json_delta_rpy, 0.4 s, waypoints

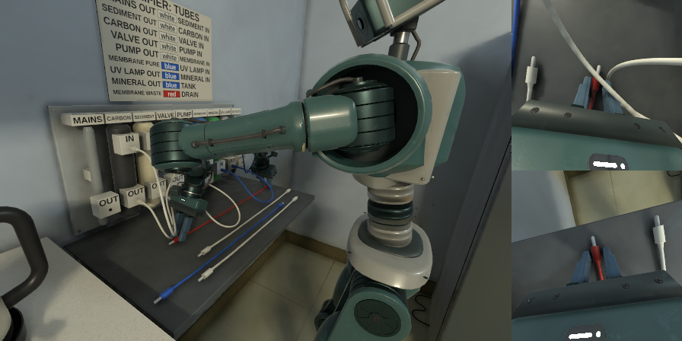R 490 -318 15, 0 -42 -91, -100 1 0, 24. L 497 213 17, 1 42 -91, 100 -2 1, 23. Base. Camera -9 631 427, 49 -82 -30, -85 -52 4

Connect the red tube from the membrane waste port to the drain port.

{"right": {"position": {"x": 0.1, "y": 0.0, "z": -1.0}, "rotation": {"roll": 0.0, "pitch": 0.1, "yaw": 0.0}, "grip": 0.00}, "left": {"position": {"x": -0.6, "y": 0.1, "z": -3.8}, "rotation": {"roll": -0.3, "pitch": 0.7, "yaw": 0.0}, "grip": 0.00}}
